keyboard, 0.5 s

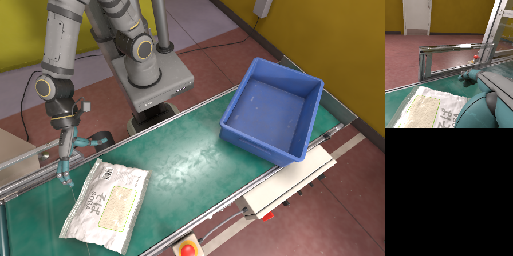R -281 502 157, 52 82 -26, -40 -4 -91, 81, tips 13 -31 89, 18 110 90, 3 110 91. Camera 1432, 0 88 47, 100 -1 0

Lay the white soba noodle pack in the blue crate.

> a5 f46 s17 i1 q4 j4
